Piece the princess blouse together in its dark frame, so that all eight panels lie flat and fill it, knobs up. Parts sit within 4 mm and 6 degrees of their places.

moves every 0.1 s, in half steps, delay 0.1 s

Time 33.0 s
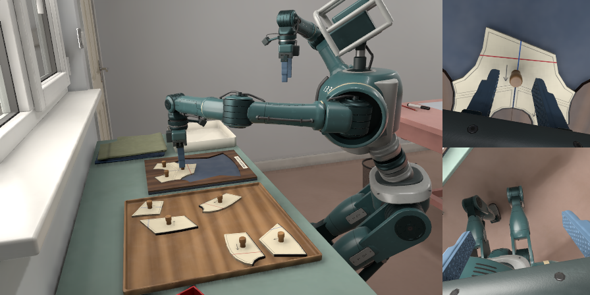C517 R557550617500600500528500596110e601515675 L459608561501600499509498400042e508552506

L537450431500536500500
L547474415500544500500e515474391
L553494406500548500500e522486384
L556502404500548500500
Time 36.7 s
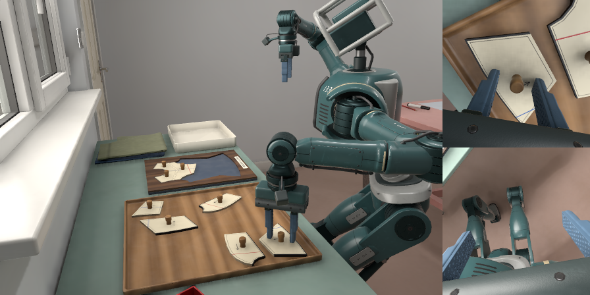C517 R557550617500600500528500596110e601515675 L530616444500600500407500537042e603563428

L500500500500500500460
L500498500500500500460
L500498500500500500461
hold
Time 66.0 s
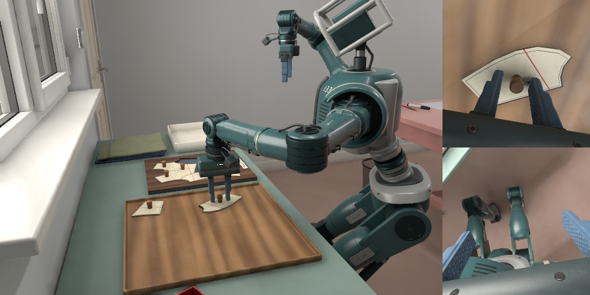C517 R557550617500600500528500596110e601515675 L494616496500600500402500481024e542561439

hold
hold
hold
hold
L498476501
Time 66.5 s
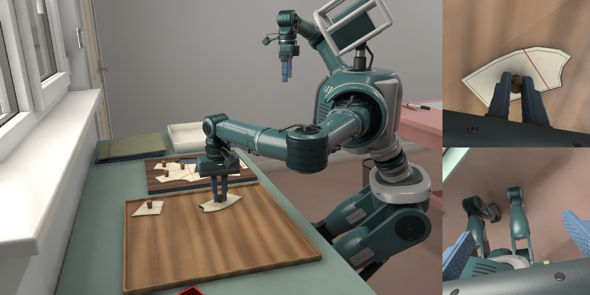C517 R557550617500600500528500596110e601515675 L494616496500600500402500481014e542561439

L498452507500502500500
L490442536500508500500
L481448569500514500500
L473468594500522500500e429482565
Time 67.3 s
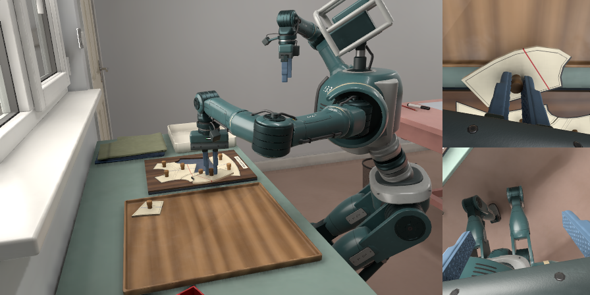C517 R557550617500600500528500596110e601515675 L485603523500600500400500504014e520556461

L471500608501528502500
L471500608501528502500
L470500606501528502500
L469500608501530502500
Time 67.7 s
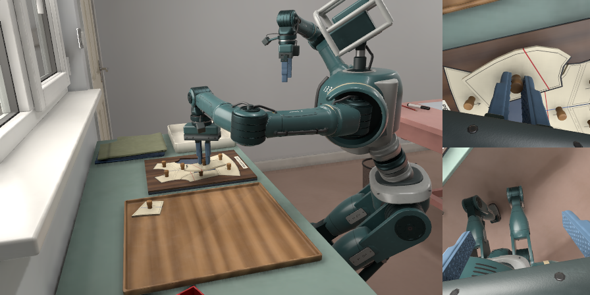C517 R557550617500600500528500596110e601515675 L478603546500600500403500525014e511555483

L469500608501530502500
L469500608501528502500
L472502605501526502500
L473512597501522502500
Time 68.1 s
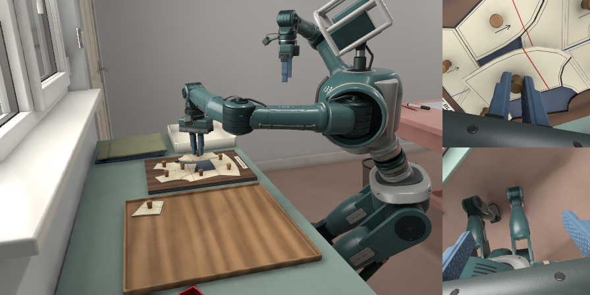C517 R557550617500600500528500596110e601515675 L471603569500600500411500545014e508555507

L475522584501518502500
L483532552
L492536519
L496526501
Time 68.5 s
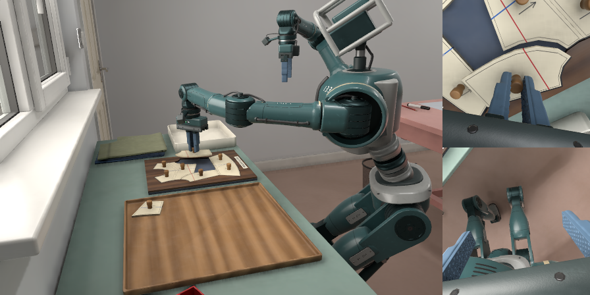C517 R557550617500600500528500596110e601515675 L467608584500600500416500554014e510558522

L499510498500500500500
hold
hold
L497504500
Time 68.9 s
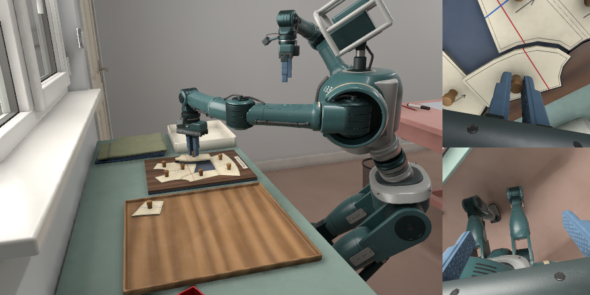C517 R557550617500600500528500596110e601515675 L467611584500600501416500554014e510559522

L497508500
L497510500
L500510500
L500510500
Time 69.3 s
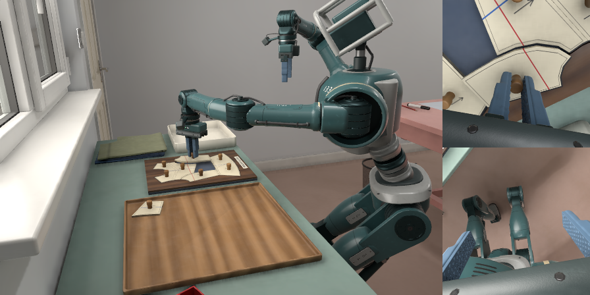C517 R557550617500600500528500596110e601515675 L466613584500600501416500554014e510559523

L500508500
L498506501
L500506503
hold
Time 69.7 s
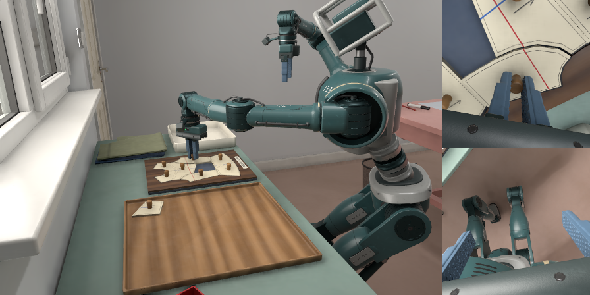C517 R557550617500600500528500596110e601515675 L466614584500600501416500554014e510560523

L500502500
L500502500
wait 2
L500500500500500500512
hold
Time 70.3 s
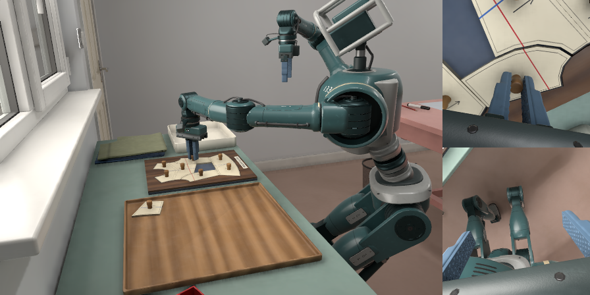C517 R557550617500600500528500596110e601515675 L466615584500600500416500554015e510560523

hold
hold
L500488500500500500516
L500464500
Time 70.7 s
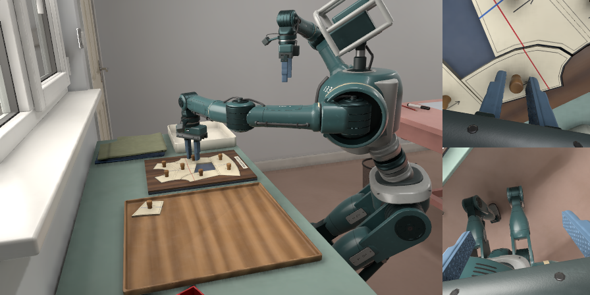C517 R557550617500600500528500596110e601515675 L466615584500600500416500554026e510560523

L495446481
L487438452
L479452419
L472476399
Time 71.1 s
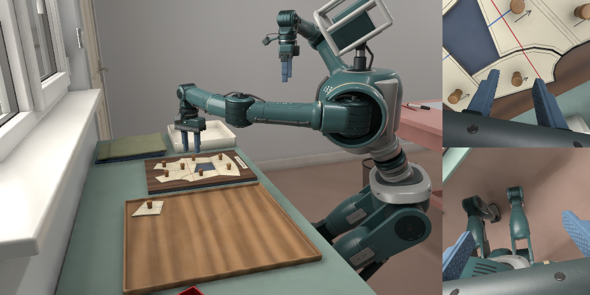C517 R557550617500600500528500596110e601515675 L465605580500600500416500554042e509556519

L471496390
L471502387
L471504387
L471504390497502500500
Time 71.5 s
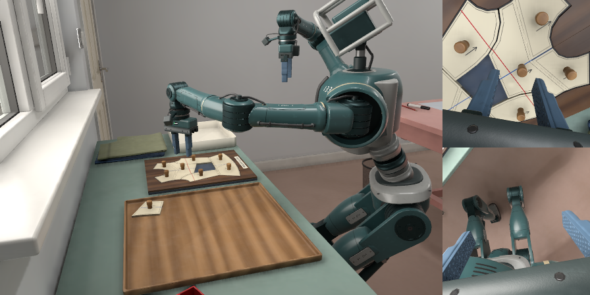C517 R557550617500600500528500596110e601515675 L459602554500600501416499554042e508555495

L469504389
L472504389
L471504387500500500500
L469504389
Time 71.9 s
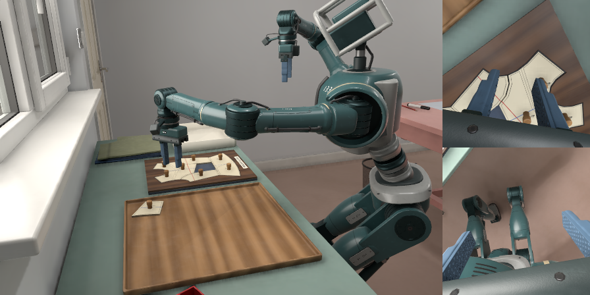C517 R557550617500600500528500596110e601515675 L454603533500600500417500555042e510555484

L469502389
L471502387
L473504393
L475508399
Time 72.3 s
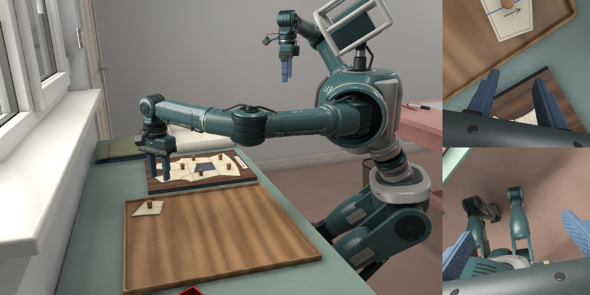C517 R557550617500600500528500596110e601515675 L447603506500600500417500555042e514556472

L480516421498502501500
L487526449
L492526478
hold
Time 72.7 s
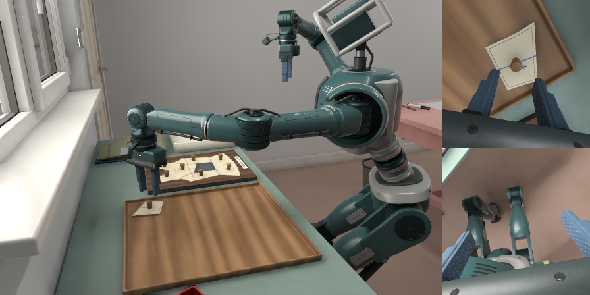C517 R557550617500600500528500596110e601515675 L444607492500600500417500556042e516558470

L500502500
hold
hold
L500516500
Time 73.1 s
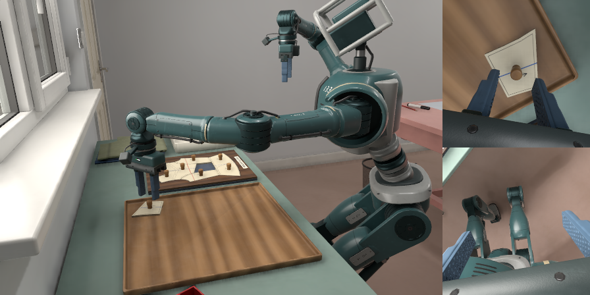C517 R557550617500600500528500596110e601515675 L444608491500600500417500556042e516558470

L499532498
L500536497
L502528499
L500514500
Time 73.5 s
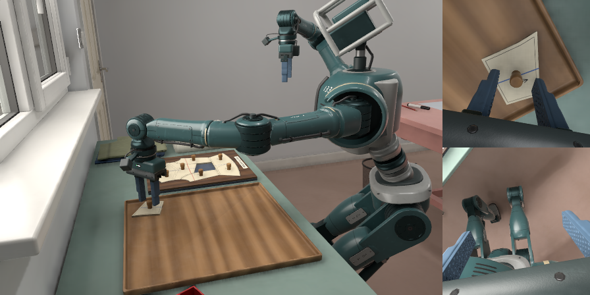C517 R557550617500600500528500596110e601515675 L444613491500600500417500556042e516560469

hold
hold
L500500500500500500460
L500500500500500500460
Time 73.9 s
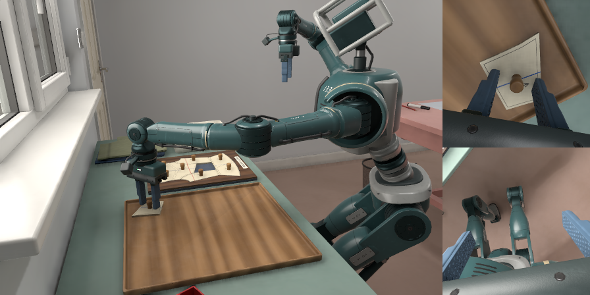C517 R557550617500600500528500596110e601515675 L444615491500600500417500556042e516561469

L500500500500500500460
L500500500500500500467
hold
hold
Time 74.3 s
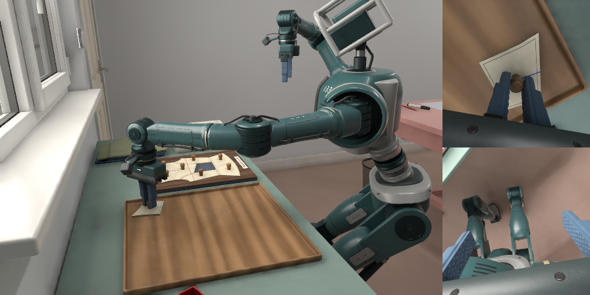C517 R557550617500600500528500596110e601515675 L444615491500600500417500556015e516561469

hold
hold
L501476502
L503452507
L516440536500496500500
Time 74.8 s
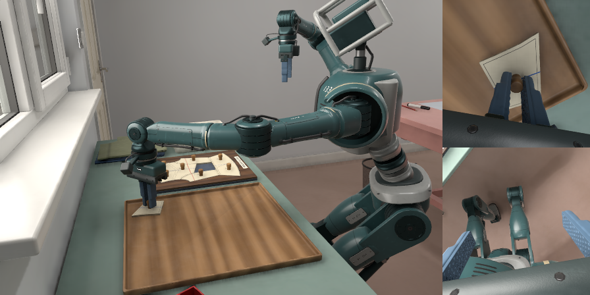C517 R557550617500600500528500596110e601515675 L444614491500600500417500556014e516561469

L531448567500494500500e498476501
L542468590500494500500e500482503
L548488600502492499500e494488512
L549500605502490499500e491496520
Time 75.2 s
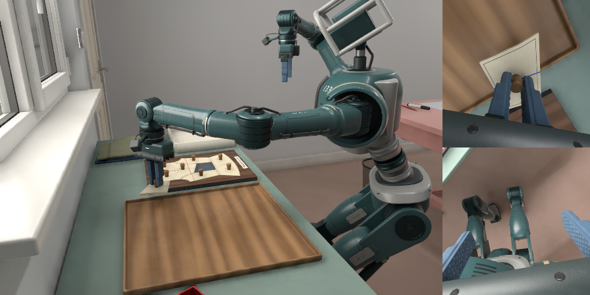C517 R557550617500600500528500596110e601515675 L449603503499600499415500553014e516556469

L550500606500490500500e487498528
L550500606500490500500e485502535
L549500605502492499500e484500541
L547500603502492499500
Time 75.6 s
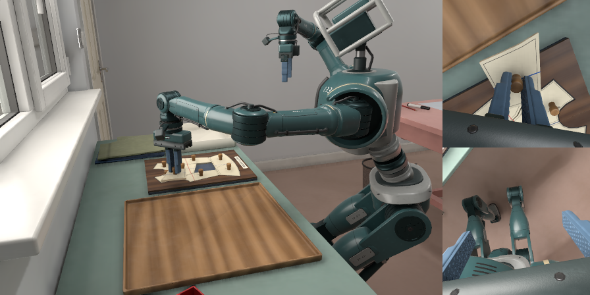C517 R557550617500600500528500596110e601515675 L461603529499600499411500546014e513555477

L551500605500490500500
L550500603500490500500
L549502602500492500500
L545510597500492500500
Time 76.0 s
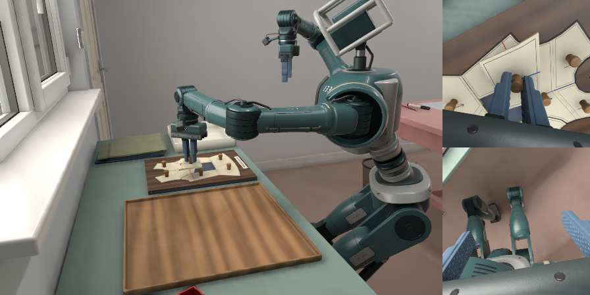C517 R557550617500600500528500596110e601515675 L471603551499600499408500540014e509555490

L538518582500494500500
L524530552
L510538522
L501526504
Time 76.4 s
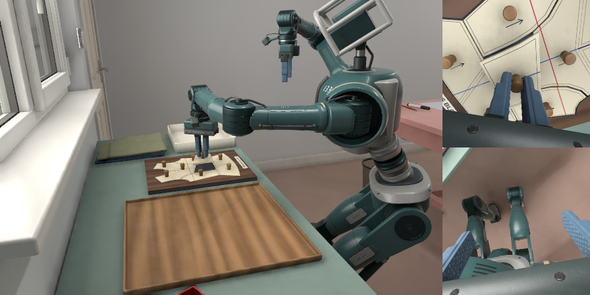C517 R557550617500600500528500596110e601515675 L477607566499600498407500537014e508556498

hold
hold
hold
L502504499
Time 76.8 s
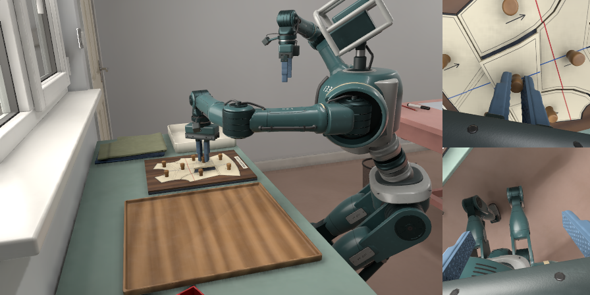C517 R557550617500600500528500596110e601515675 L477610566499600499407500537014e508558498

L503510500
L502512499
L500510500
L500510500
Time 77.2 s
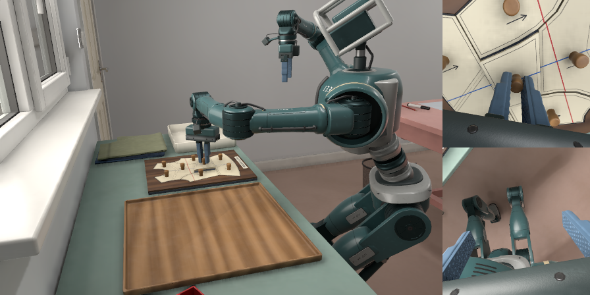C517 R557550617500600500528500596110e601515675 L478612566499600499407500537014e508559498

L500510500
L500510500
L500508500
hold
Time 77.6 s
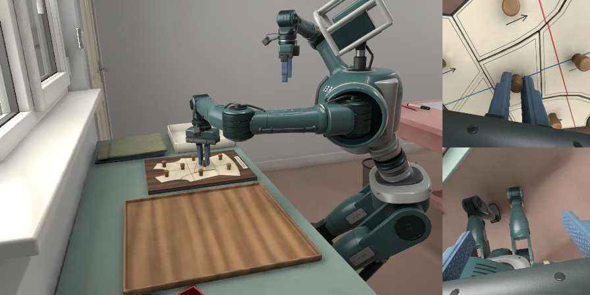C517 R557550617500600500528500596110e601515675 L478614566499600499407500537014e508560498

hold
hold
L500500500500500500512
hold
hold
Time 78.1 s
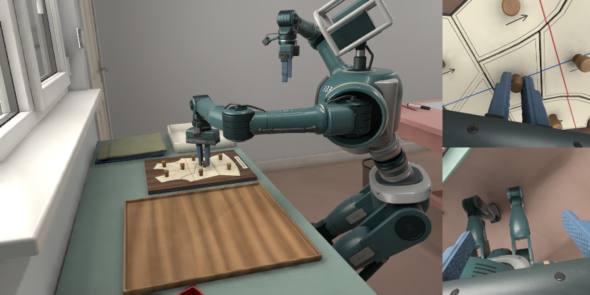C517 R557550617500600500528500596110e601515675 L478615566499600499407500537019e508560498

hold
L500490500500500500516
L500470500
L503442497
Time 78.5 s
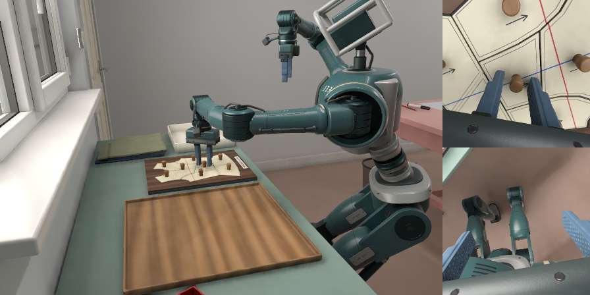C517 R557550617500600500528500596110e601515675 L478614566499600499407500537035e508560498

L511420494
L524414486
L543422473
L558432464
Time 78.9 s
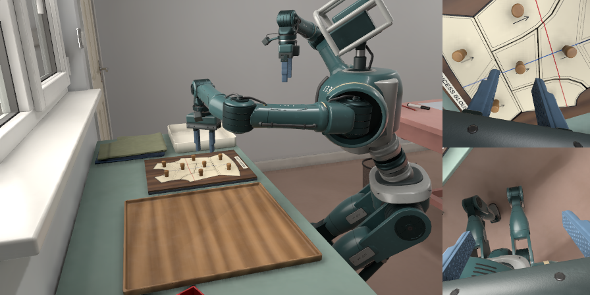C517 R557550617500600500528500596110e601515675 L480599565499600499407499537042e508553496

L567442459
L570450459
L565456460e516470453
L555464466e519460459
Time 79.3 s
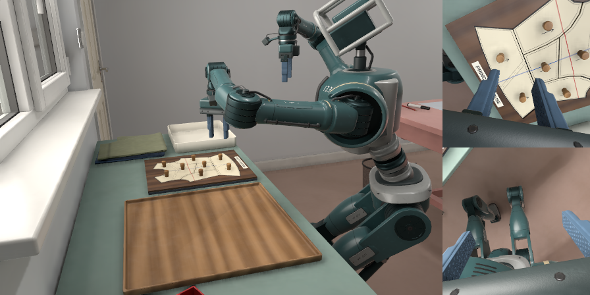C517 R557550617500600500528500596110e601515675 L494586557498600499407499537042e511547486

L544472475e516466469
L529482485
hold
hold
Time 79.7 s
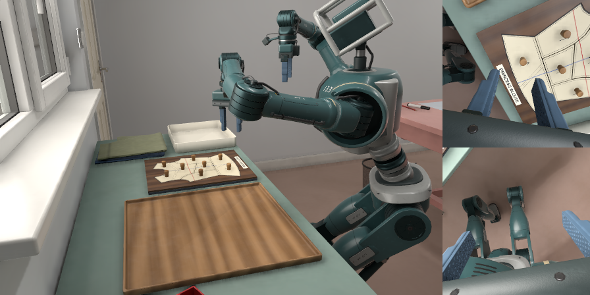C517 R557550617500600500528500596110e601515675 L504580551498600499407499537042e514541479

hold
hold
hold
hold
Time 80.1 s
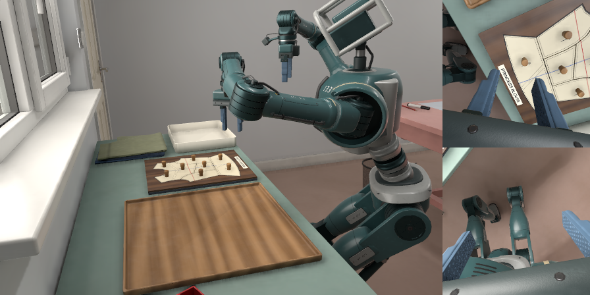C517 R557550617500600500528500596110e601515675 L504580551499600499407499537042e514541479

hold
hold
hold
hold
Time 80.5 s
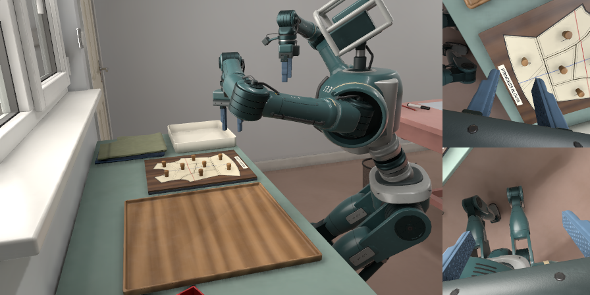C517 R557550617500600500528500596110e601515675 L504580551499600499407499537042e514541479

hold
hold
hold
hold
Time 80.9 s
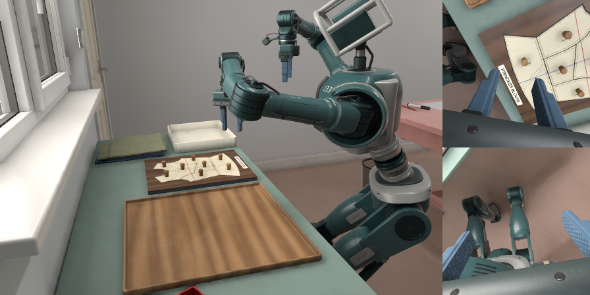C517 R557550617500600500528500596110e601515675 L504580551499600499407499537042e514541479

done
